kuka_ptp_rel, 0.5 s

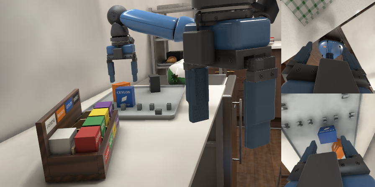R joints 43 21 86 0 -107 -97, 428 -543 111, 0 0 -100, 80 -60 0, 76. L joints -7 24 91 0 -115 7, 562 156 165, 0 0 -100, 0 -100 0, 94. Torso joints 841. Base. Camera 787 418 287, -39 -89 -23, -91 42 -8

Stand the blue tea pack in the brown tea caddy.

R: PTP_REL {A1 -0.06, A2 -0.56, A3 -2.39, A4 0.01, A5 2.95, A6 0.06}
